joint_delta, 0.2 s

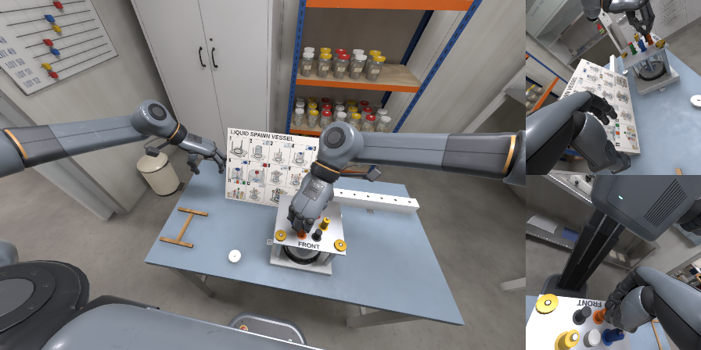R joints 89 61 -98 106 -45 72 76, 364 -55 236, -1 0 -100, -87 49 1, 0, tips 17 37 123, 24 53 125, 6 52 125, -13 40 66. L joints 57 90 -74 96 -46 51 108, 517 269 223, 0 0 -100, -34 94 0, 62, tips 17 -7 124, 27 -86 125, 6 -86 125, -13 -40 66. Torso joints 718. Base. Head 10 48. Camera 128 14 671, 66 12 -74, 18 -98 0

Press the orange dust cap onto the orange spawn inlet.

Rt500504500i500498500m500499500r500500500 L500500500500500500500501t500500500i500500500m500500500r500500499 B500500500
